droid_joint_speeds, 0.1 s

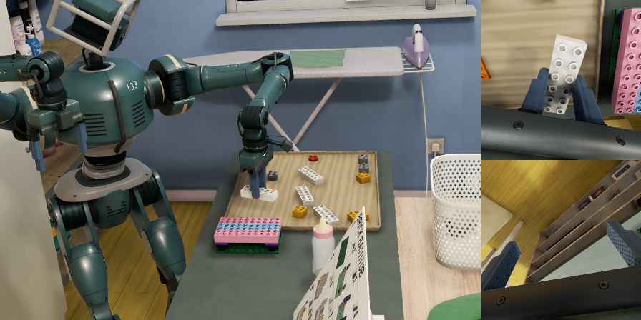R joints -31 139 51 93 130 -94 18, 433 -250 325, 1 0 -100, -35 94 -1, 110. L joints 102 53 -105 105 -85 83 82, 454 251 91, 0 0 -100, 53 -85 0, 30. Torso joints 368. Base. Camera 1961 -648 945, -80 45 -40, 52 85 -7

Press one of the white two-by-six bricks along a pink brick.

[0.00, 0.00, 0.00, 0.00, 0.00, 0.00, 0.00, 0.00, -0.10, -0.75, 0.07, -0.73, 0.07, 0.02, 0.73, 0.83, 0.000, 0.000, 0.000, 0.00]
